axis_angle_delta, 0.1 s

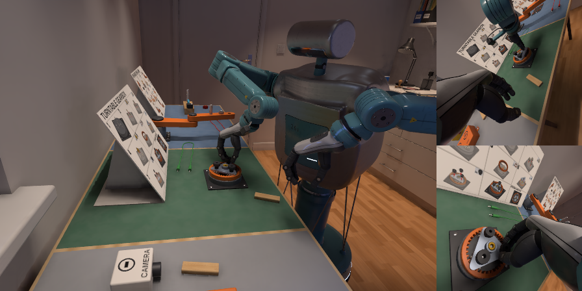R 502 -53 69, 0 0 -100, 23 -97 0, 20, tips 15 28 124, 23 63 125, 6 64 125. L 502 250 133, 0 0 -100, -50 87 0, 29, tips 15 -25 124, 24 -69 125, 6 -68 125. Base. Camera 996 563 440, -54 -75 -38, -82 57 5

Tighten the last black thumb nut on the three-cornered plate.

right position: 0.0 0.0 0.2; rotation: 0.00 0.00 1.00 28.5; gripper: 2.3; thumb: 0.0 -0.1 0.0; index: 0.0 0.2 0.0; middle: 0.0 0.2 0.0
left position: 0.0 0.0 0.0; gripper: 2.9; thumb: 0.0 0.0 0.0; index: 0.0 0.1 0.0; middle: 0.0 0.0 0.0
base: 0.0 0.0 0.0
